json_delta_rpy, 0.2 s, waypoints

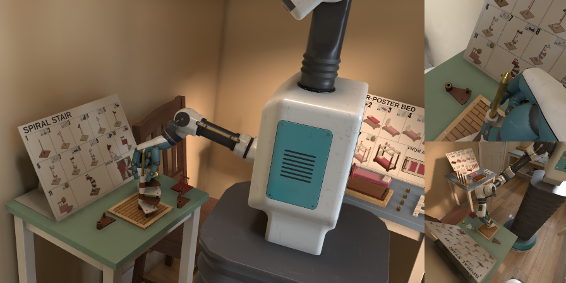R 483 -333 127, -5 43 -90, 99 11 0, 12, tips 15 28 124, 15 66 126, 6 43 71, -10 40 64, -22 39 58. Base. Camera -84 852 872, 26 -87 -42, -94 -33 10

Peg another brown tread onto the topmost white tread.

{"arm": {"position": {"x": -0.1, "y": 0.1, "z": 0.3}, "thumb": {"thumb_x": 0.1, "thumb_y": 0.1, "thumb_z": 0.0}, "index": {"index_x": -0.3, "index_y": -0.7, "index_z": 0.0}, "middle": {"middle_x": 0.0, "middle_y": -0.1, "middle_z": 2.7}, "ring": {"ring_x": 0.0, "ring_y": 0.0, "ring_z": 2.4}, "little": {"little_x": 0.0, "little_y": 0.0, "little_z": 1.2}}, "base": {"forward": 0.0, "left": -0.1, "turn_left": 0.0}}
